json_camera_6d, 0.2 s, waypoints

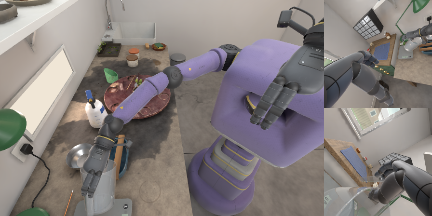R -216 240 491, -37 91 16, 5 19 -98, 39, tips 16 14 105, 26 69 106, 7 69 106. L 216 -5 315, -1 71 71, 68 -52 52, 83, tips 17 11 104, 26 -92 107, 7 -92 107. Camera 740, 1 -71 -71
{"right": {"position": [-0.216, 0.240, 0.491], "rotation": [0.928, 0.354, 0.116, 0.048, 0.195, -0.980], "gripper": 0.039, "thumb": [0.016, 0.014, 0.105], "index": [0.026, 0.069, 0.106], "middle": [0.007, 0.069, 0.106]}, "left": {"position": [0.216, -0.005, 0.315], "rotation": [-0.736, -0.484, 0.473, 0.677, -0.518, 0.524], "gripper": 0.083, "thumb": [0.017, 0.011, 0.104], "index": [0.026, -0.092, 0.107], "middle": [0.007, -0.092, 0.107]}}

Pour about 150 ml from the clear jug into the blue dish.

{"right": {"position": [-0.217, 0.239, 0.490], "rotation": [0.926, 0.358, 0.116, 0.046, 0.196, -0.979], "gripper": 0.025, "thumb": [0.019, 0.047, 0.095], "index": [0.026, 0.044, 0.098], "middle": [0.007, 0.055, 0.103]}, "left": {"position": [0.215, -0.007, 0.315], "rotation": [-0.736, -0.486, 0.470, 0.676, -0.516, 0.525], "gripper": 0.083, "thumb": [0.017, 0.011, 0.104], "index": [0.026, -0.092, 0.107], "middle": [0.007, -0.092, 0.107]}}
